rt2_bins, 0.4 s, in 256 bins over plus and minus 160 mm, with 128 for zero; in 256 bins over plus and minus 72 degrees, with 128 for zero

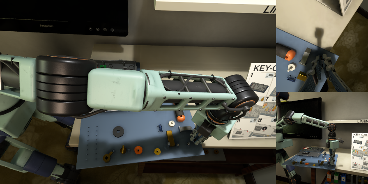R 699 18 41, 1 0 -100, 83 -56 1, 6. Base. Camera 506 -229 613, -7 59 -81, 99 16 3

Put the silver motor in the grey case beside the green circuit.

0 121 134 158 128 128 129 248 128 128 128
